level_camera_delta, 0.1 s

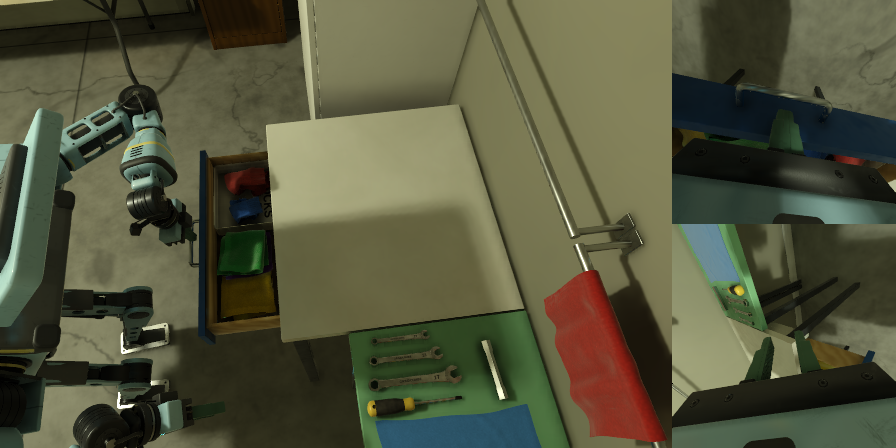R -252 960 70, 68 70 21, -69 71 -12, 30. L -412 1135 528, 21 98 3, -12 0 99, 0. Base. Camera 1212, -1 90 45, 100 1 0

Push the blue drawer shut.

R500500500500500500500 L509502500500500499500
